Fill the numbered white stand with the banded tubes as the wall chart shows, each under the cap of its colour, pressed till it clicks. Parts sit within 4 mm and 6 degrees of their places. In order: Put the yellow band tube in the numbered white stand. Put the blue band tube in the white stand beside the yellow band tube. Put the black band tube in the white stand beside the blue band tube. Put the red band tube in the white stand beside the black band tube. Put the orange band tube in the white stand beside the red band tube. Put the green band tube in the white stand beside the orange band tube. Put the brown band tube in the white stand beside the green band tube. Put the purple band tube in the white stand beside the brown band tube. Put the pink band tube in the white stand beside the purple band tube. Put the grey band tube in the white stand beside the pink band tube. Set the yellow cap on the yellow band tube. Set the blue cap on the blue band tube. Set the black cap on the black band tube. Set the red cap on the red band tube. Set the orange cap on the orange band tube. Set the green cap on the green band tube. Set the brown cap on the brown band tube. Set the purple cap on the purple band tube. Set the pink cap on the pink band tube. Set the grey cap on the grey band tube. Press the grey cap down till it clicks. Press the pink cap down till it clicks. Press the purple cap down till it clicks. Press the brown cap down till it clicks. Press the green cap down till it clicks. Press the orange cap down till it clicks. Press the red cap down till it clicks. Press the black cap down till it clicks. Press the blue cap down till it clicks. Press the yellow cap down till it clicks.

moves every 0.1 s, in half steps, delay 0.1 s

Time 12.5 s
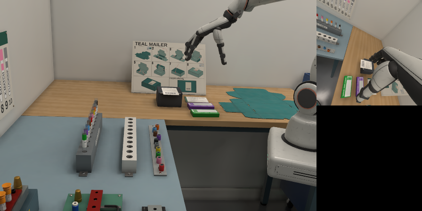C519 R556561595499600500405499532136t521485675i530648677m506649678r482650673l460647646e648485506

hold
Ri499500500m500498500
Ri497500500m500473498r500485502l500497502
Ri494500500m501437479r501441491l502469509
Ri493500499m502424446r502417458l509424494
Rm503448440r503433425l510416454
Rm502480459r502472437l506449436
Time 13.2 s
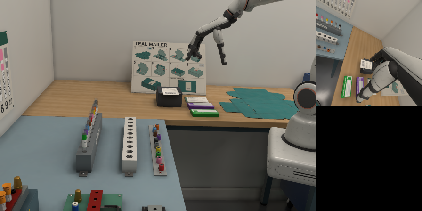C519 R556561595499600500405499532109t521484675i524647677m507582652r483585659l464605654e648485506

Rm501496485r501496469l501488453
R500500500m500499491r501500493l500501483
Ri500501500r501500497l501501493
R491498491t500506501i500496500r500500498l501501495
R475498479500498500500t500511501i500490500
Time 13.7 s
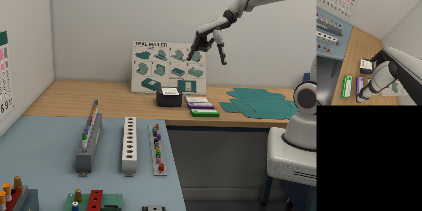C519 R556561595499600500405499532097t521484675i522643678m509562607r486557595l469554588e648485506

R452496461500494500500t500514501i500488500
R431496446501492502500t500513500i500489500
R419494435501492502500t500512500i500488500
R416494435500492503500t500512500i500489500
R416494435500490503500t500512500i500489500
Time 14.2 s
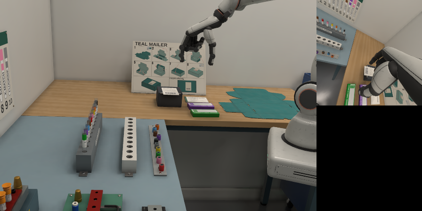C519 R541560584500600500404499527069t522504677i522625678m509562606r486557594l470555585e648485508

R415494433500490503500t500511500i500488494
R415494433500490503500t500509498i500488488
R416494435501492504500t500509492i501489480
R415494433499492506500t500510485i501490485
R416494432498490504500t500506488i502490492
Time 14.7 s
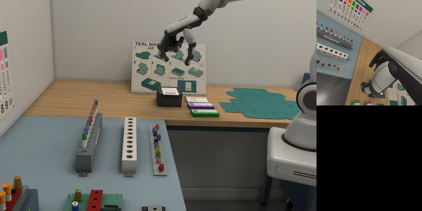C519 R518559566499600501402499519040t522522674i522604664m509562606r486557594l470555585e642485514

R415494433498490504500t500504490i501490498
R415494433500492503500t502508492i501494500
R416494435501492504500t502512494i500495500
R416494435499490506500i500497500
R419494435498490504500t501507499
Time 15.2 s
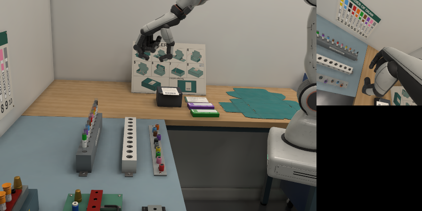C519 R495557548498600501401498511020t523535656i524592657m509561605r486557594l470555585e628486518

R418494434498492504500t500503500
R417494436499492506500t500502500
R416494435498492504500t500497499
R416494435500492503500t500500499i500496499m500501499r500500499l500500499
R416494435501490504500t500502500i500499500m500501500r500501500l501500500
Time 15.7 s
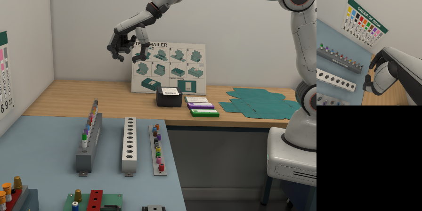C519 R472556530497600500400497502013t524542655i524591657m509561605r486557594l470555585e610492518

R417492436499490506500t501504500i501497499m500500499r500500499l500500499
R420492437498492504500t500502500i500501500m500500501r500500501l501500500
R430494447498494504500
R446496460500494503500l500500501
R469496478
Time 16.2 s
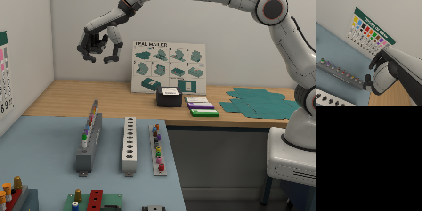C519 R451555513496600500400496494010t524544654i525590657m509562605r486557594l470555584e589504515

hold
hold
hold
hold
hold
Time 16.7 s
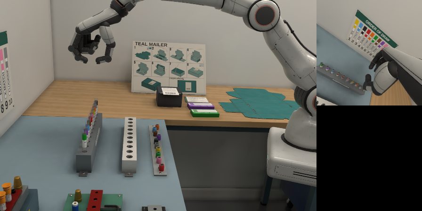C519 R446555510496600500400496493011t524544654i525590657m509562605r486557594l469555585e584508514

R504494502
R505494504
hold
hold
hold
R503502500
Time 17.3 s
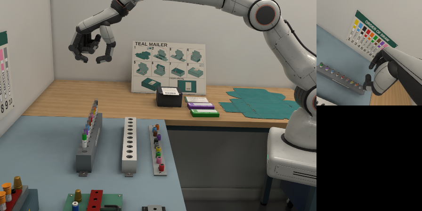C519 R447555510495600500400495493011t524544654i525590657m509562605r486557594l469555585e585507515

R503510500e498514501
R503524500e498530501
R501538502e498540501
R502546503e501540502
R504546502e501540502
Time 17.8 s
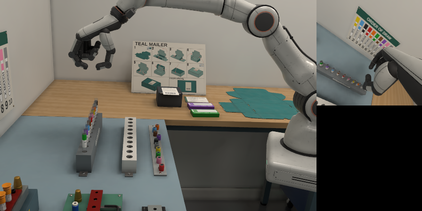C519 R446561510495600500400495493011t524544654i525590657m509562605r486557594l469555585e585512515

R504542502e501540502
R503536500e500540500
R503536500e500540500
R503534500e498542501
R504536502e498542501
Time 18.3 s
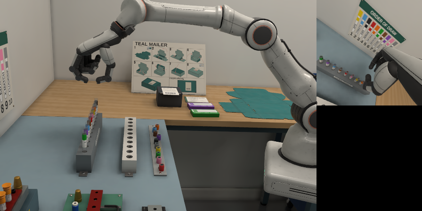C519 R447573510495600500400495493011t524544654i525590657m509562605r486557594l469555585e585523515

R504536502e498542501
R501540502e498542501
R501538502e498540501
R503534500e500538500
R504534502e500540500
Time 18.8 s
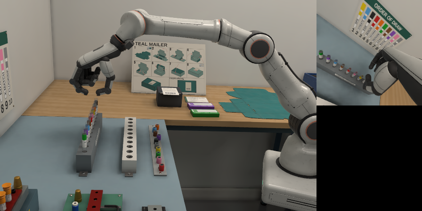C519 R446584510495600500400495493011t524544654i525590657m509562605r486557594l469555585e585534515

R503536500e500542500
R503532500e498542501
R503520500e497540500
hold
hold
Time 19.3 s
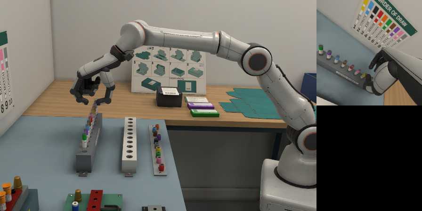C519 R447592510495600500400495493011t524544654i525590657m509562605r486557594l469555585e585544515

hold
hold
hold
R502516503
R504530505498500501500
R502538503
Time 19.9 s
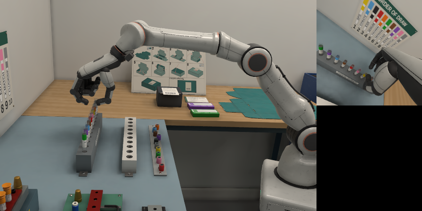C519 R447593510495600500400495493011t524544654i525590657m509562605r486557594l469555585e585545515

R504532502
R503520500
hold
hold
hold
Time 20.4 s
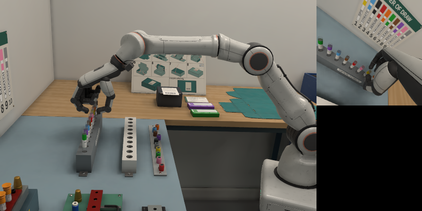C519 R447600510495600499400495493011t524544654i525590657m509562605r486557594l469555585e586544515

hold
R501500502t500505500i500495500
R501502502
Ri500495500
Rt500502500i501495500
Rt500502500i501495500
Rt500502500i501494500
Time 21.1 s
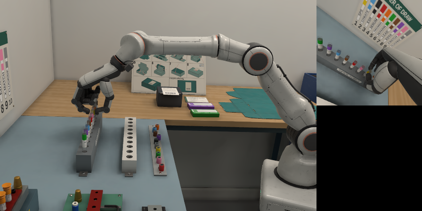C519 R446601510495600499400495493003t524549654i525584657m509562605r486557594l469555585e586544515

Rt500503500i500494500
R504494502t500500499i500498499r500500499l501500499
R504480502t501503498i501497497m500500497r500500497l501500497
R503460500t501506497i501494496m500499495r500500496l501501496
R504442499t501507497m500500495r500500496l501501496
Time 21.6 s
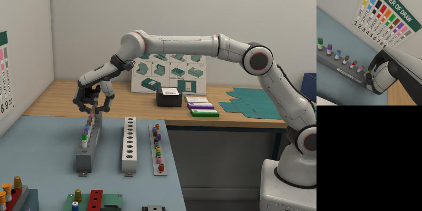C519 R446599510495600499400495493000t524550654i526580657m509562605r486557593l470556584e586544515

R511438495t501508497i501493497m500500495r500500496l501501496
R530456483499500496500m500500495r500500496l501501497
R547478466501500492500m500500496r500501496l500501497
R556494445502498489500m500500496r500501496l500501497
R557502425502498489500m500500496r500501496l500501497
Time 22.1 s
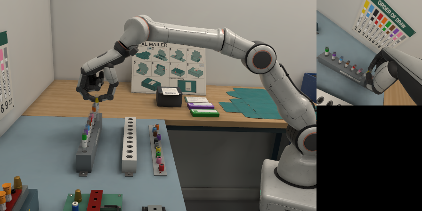C519 R452588506498600499400497493000t525551654i526580657m509561596r486557586l470557578e589541513

R548506413502500489500m500500496r500501496l500501497
R542506408500500490500
R537506407500500490500m500502498r499501497l500501498
R538508409500500490500
R536510417500500490500m500502498r499502499
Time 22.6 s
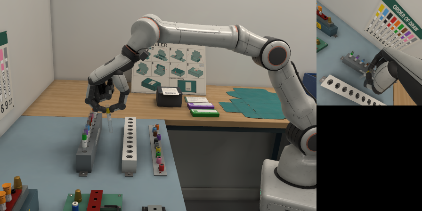C519 R465589483507600500400507493000t525551654i526580657m509562591r486559581l469559573e595537506

R539512428500500490500
R543514440499500491500r500502499
R545516453500498493500
R544516468
R535516477
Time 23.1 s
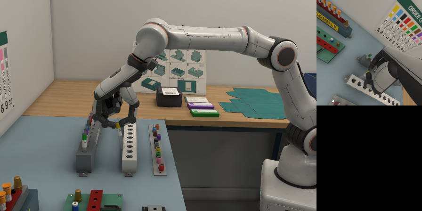C519 R476594465514599501401514493000t525551654i526580657m509564589r486561580l469560573e598536500

R522508489499500498500
hold
hold
hold
hold
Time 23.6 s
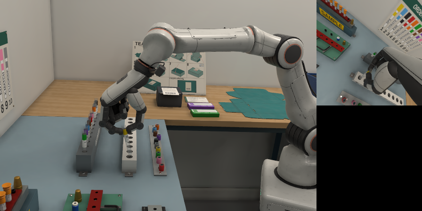C519 R480596462515599501402515492000t525551654i526580657m509564589r486561580l469559573e601534500

R503498500
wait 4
R501502502
R501506502
R501508502
R503506500
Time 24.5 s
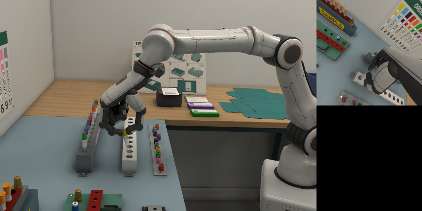C519 R480597461516599501402516492000t525551654i526580657m509564589r486561580l469559573e601534499

R503504500
R501502502
R501500502
R501502502
R506502501499500506500
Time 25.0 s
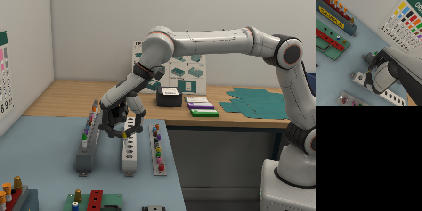C519 R480599461516599501402516492000t525551654i526580657m509564589r486561580l469559573e601534499

R511502502498500511500
R517500503499500516500
R518500502500500517500
R517502500500500517500
R514504502499500516500
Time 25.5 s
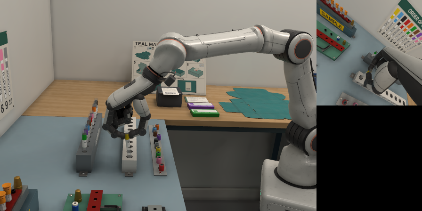C519 R482600461504600500400504492000t525551654i526580657m509564589r486561580l469559573e609530501

R515506504499500516500
R514506502499500513500
R510508500499500508500
R507510500499500506500
R506510501
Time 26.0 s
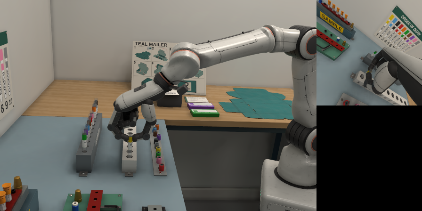C519 R484602462493600499401493492000t525551654i526580657m509564589r486561580l469559573e618526504

R504508502500500503500
R501508502
R502510503t500506498
R504510502t500503499i501497498
R503508500t500499500i500501500
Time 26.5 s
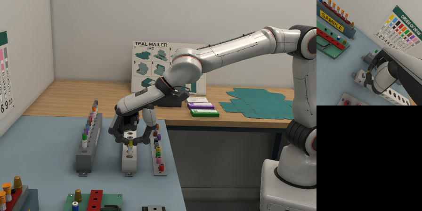C519 R484606462491600499401491492000t524551654i526580657m509564589r486561580l469559573e619526504

R503504500
Rt500498500i499501500
R501498502t500498500i499502500
Rt500496500i499504500
Rt500494500i499508499m500498507r500500504l501497504
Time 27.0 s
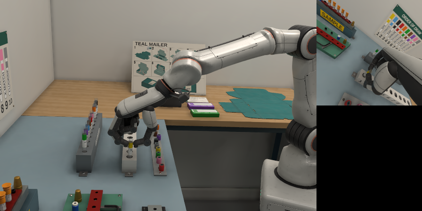C519 R484607462491600499401491492004t524548654i525583657m509564589r486561580l469559573e618526504

R503486500t500496500m500497510r500498505l500498504
R503466500i500504500m500498511r500497510l501498508
R498446504m500500509l501499506
R489434508r500500505l500500504
R466440517500500497500r500500503l500500502
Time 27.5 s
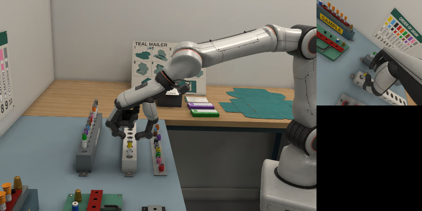C519 R484599462491600499401491492011t524544654i525590657m509561603r486558590l469556581e619526504

R434462528m500500502r500500503l501500502
R411484537500500497500
R403490543500500497500r500499502l501499502
R407490542499500498500
R409492541499502498500
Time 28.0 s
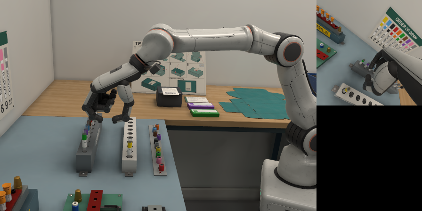C519 R463591470495600500400495492011t524544654i525590657m509561605r486557594l470556584e603533502

R427506533
R454526521
R478538511
R495540504
R501532502
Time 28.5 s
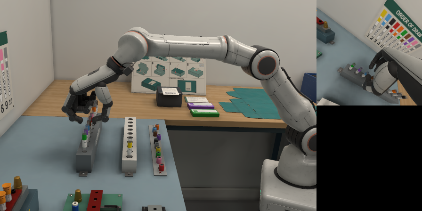C519 R449597476496600499400496493011t524544654i525590657m509561605r486557594l470555585e586544502

R503514500
hold
hold
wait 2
R504498502t500505500i500495500
R504500502
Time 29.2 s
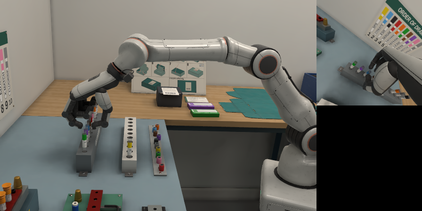C519 R449600476495600499400495493011t524544654i525590657m509561605r486557594l470555585e587544503

Ri500495500
Rt500502501i501495500
Ri501495500
Rt500503500i501495500
Rt500504500i500495500
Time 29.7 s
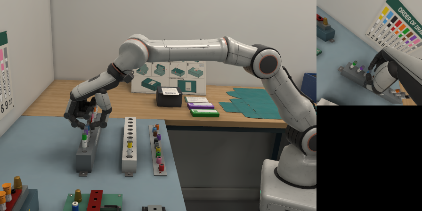C519 R449600476495600500400495493002t524549655i526582657m509561605r486557594l470555585e587543503

R501494502t500500499i500499499
R501478502t500503498i500497498m500500498r500501498l500501498
R504460502t501506496i501494496m500499495r500500496l501500496
R507444500t501507497r500500496l501501496
R514442499t501507497i501493497m500500495r500500496l501501496
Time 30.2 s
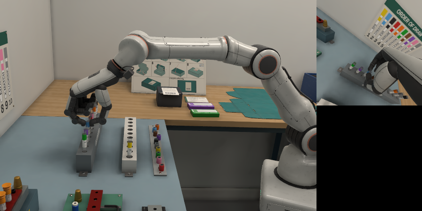C519 R449596476495600500400495493000t524550654i526580656m509561603r486557592l470556583e587544503

R537460493500500493500m500500495r500500496l501501496
R562486487502500486500m500500495r500500496
R582506483503500483500m500500496r500501496l500501497
R590512482502500482500m500500496r500501496l500501497
R584516484502498482500m500500496r499501496l500501497
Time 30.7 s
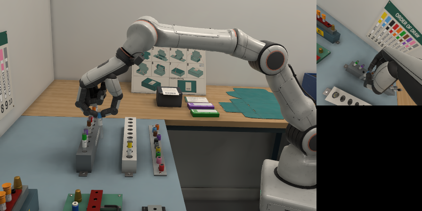C519 R461589474502600500400502493000t524551654i526579656m509561595r486557586l470557577e593539502

R574522486501498484500
R557526491501500487500m500502498r499501497l500501498
R541522492
R524514495501500494500m500502498r500502498l500501499
hold
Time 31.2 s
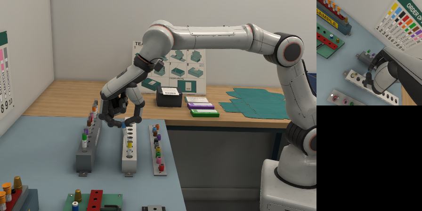C519 R479595470513599501401513493000t524551654i526579656m510563590r486558581l469559573e603533502

hold
Rr500502499
hold
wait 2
R501500502
R500504503
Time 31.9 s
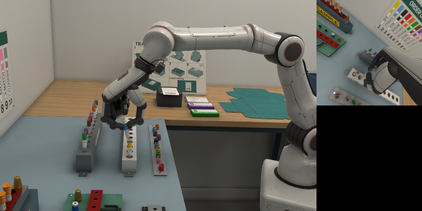C519 R480596470515599501401515493000t524551654i526579656m510564589r486561579l469559572e603533502

R500508503
R501508502
R500506500
R500504500
hold
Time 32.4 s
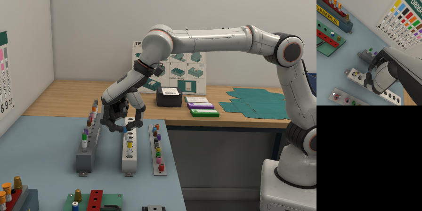C519 R479598470515599501401515493000t524551654i526579656m510564589r486561579l469559572e602533502

R501502502
R501502502
R504502502500500503500
R511502502499500508500
R517502503499500516500
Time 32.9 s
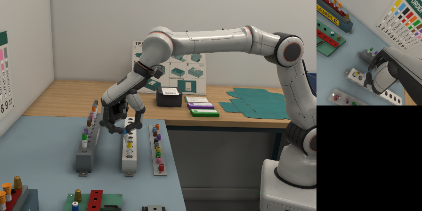C519 R479599470514599501401514493000t524551654i526579656m510564589r486561579l469559572e603533502

R518500502498500518500
R517500503497500517500
R514504502499500516500t501506498i502493496
R514506502499500516500
R513506501499500513500
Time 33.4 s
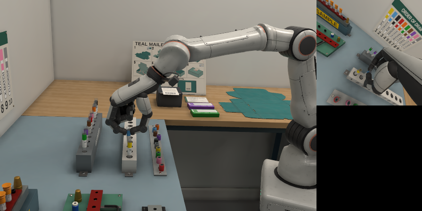C519 R482601470499600500400499493000t524551654i526579656m510564589r486561579l469559572e614527505

R511506502500500510500
R508508501499498508500
R506510501
R504510502
R503510500
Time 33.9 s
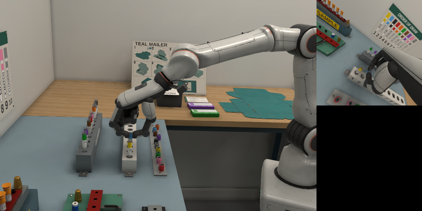C519 R483603470491600499401491492000t524551654i527579656m510564589r486561579l469559572e620525506

R503508500
R503508500t500503499i500497498
R501510502t500499500i500500501
Ri500501500
Rt500498500i500502500
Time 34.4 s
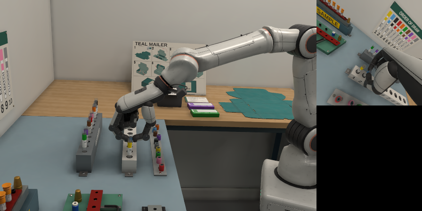C519 R483607470491600499401491492001t524550654i527580657m510564589r486561579l469559572e619526506

R504498502t500498500i500502499
Rt500497500i500503500
Rt500494500i499508500m500499507r500499502l500500503
R501492502t500496500m500499508r500497509l501497507
R501476502i498505500m499500508r500498506l500498505
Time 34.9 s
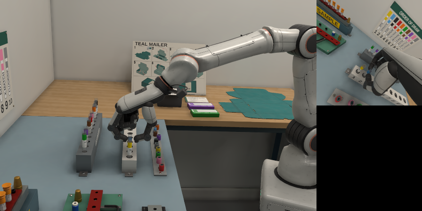C519 R484607470491600499401491492009t524545654i526587656m510563593r486560581l469559574e619526506

R500456503m499500508r500496506l501498507
R499438508m500499507r500497505l501499506
R491438521m500499505l501498504
R477456546m500500503r500500503l500500502
R461478570500502497500r500501502l500500501
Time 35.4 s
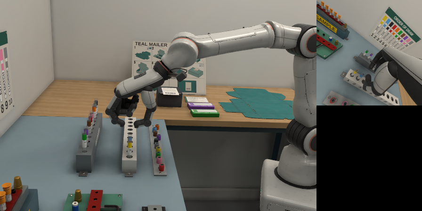C519 R482594473491600499401491492011t524543654i525590657m509561604r486555591l470555584e620525507

R454492583
R452494587r500501502
R452494587500500500500
R450492588
R450494588500500500500
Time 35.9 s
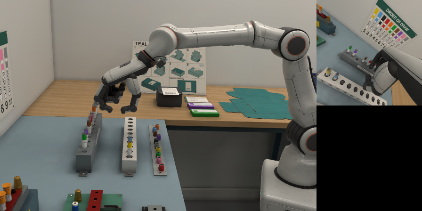C519 R468592495493600499401493492011t524543654i525590657m509562605r486557594l469556585e610529510

R451492589
R453492588500502500500
R453492586
R450494588
R453496586502500499500
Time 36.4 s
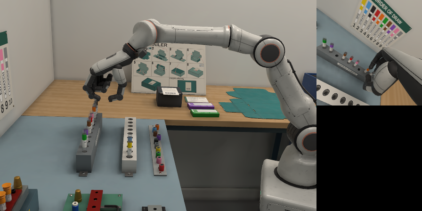C519 R454590519494600499400494493011t524543654i525590657m509562605r486557594l469556585e595537517

R459498576
R467506563
R479524542
R489538523
R497542507
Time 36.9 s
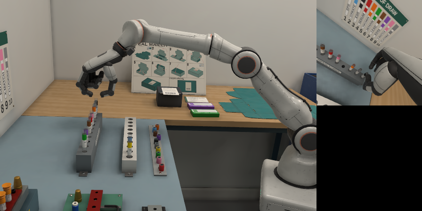C519 R445594535496600499400496492011t524543654i525590657m509562605r486557594l469556585e581549525

R501534502
R503516500
R503502500
hold
hold
